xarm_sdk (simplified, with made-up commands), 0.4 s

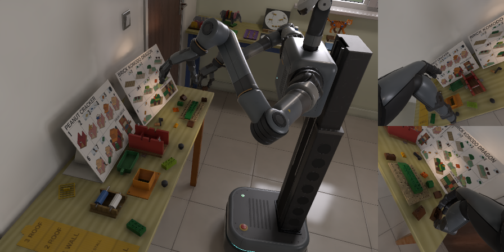R 463 -359 75, 2 -1 -100, 96 29 1, 24, tips 16 27 123, 26 69 125, 6 67 124, -13 42 57. L 543 246 423, 0 0 -100, -100 0 0, 96, tips 17 13 122, 29 -106 123, 6 -107 125, -18 -107 121. Camera 424 1286 977, 5 -81 -59, -99 -12 7
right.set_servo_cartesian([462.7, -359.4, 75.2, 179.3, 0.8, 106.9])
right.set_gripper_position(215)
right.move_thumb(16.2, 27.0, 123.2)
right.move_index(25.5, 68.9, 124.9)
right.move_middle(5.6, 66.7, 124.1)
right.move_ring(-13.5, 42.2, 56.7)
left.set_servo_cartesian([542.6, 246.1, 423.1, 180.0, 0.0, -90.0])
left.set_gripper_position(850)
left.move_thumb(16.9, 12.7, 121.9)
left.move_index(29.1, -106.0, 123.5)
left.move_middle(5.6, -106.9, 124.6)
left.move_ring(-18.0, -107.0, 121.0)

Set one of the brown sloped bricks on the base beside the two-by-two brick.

right.set_servo_cartesian([484.9, -328.0, 85.3, 178.9, 1.0, 123.8])
right.set_gripper_position(85)
right.move_thumb(19.9, 52.9, 114.4)
right.move_index(24.6, 53.3, 120.7)
right.move_middle(5.6, 54.0, 119.4)
right.move_ring(-13.3, 41.4, 57.2)
left.set_servo_cartesian([542.7, 246.1, 423.1, 180.0, 0.0, -90.0])
